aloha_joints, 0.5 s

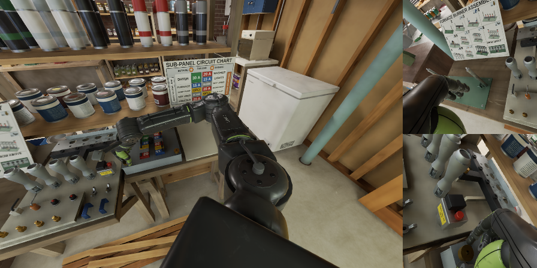R joints 84 58 -90 111 54 -65 60, 519 -235 907, -1 0 -100, 100 3 -1, 16, tips 15 25 124, 15 68 125, 6 44 74, -10 40 66, -21 39 60. L joints 101 31 -69 85 68 -95 50, 574 138 1146, 0 0 -100, -100 0 0, 96, tips 15 12 123, 21 -106 124, 4 -106 125, -13 -107 122, -28 -104 102. Torso joints 384. Base. Head -61 40. Camera 64 -75 1362, 37 -67 -64, -88 -48 0
[1.769, 0.533, -1.201, 1.489, 1.178, -1.661, 0.868, 1.00, 0.015, 0.012, 0.123, 0.021, -0.106, 0.124, 0.004, -0.106, 0.125, -0.013, -0.107, 0.122, -0.028, -0.104, 0.102, 1.473, 1.009, -1.575, 1.945, 0.946, -1.142, 1.051, 0.17, 0.015, 0.025, 0.124, 0.015, 0.068, 0.125, 0.006, 0.044, 0.074, -0.010, 0.040, 0.066, -0.021, 0.039, 0.060, 0.384, 0.000, 0.000, 0.000, -1.066, 0.697]

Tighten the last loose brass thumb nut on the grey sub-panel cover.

[1.769, 0.533, -1.201, 1.489, 1.178, -1.661, 0.868, 1.00, 0.015, 0.012, 0.123, 0.021, -0.106, 0.124, 0.004, -0.106, 0.125, -0.013, -0.107, 0.122, -0.028, -0.104, 0.102, 1.497, 1.066, -1.600, 1.874, 1.194, -0.904, 0.538, 0.17, 0.015, 0.025, 0.125, 0.015, 0.068, 0.125, 0.006, 0.044, 0.074, -0.010, 0.041, 0.065, -0.022, 0.039, 0.060, 0.384, 0.000, 0.000, 0.000, -1.066, 0.697]
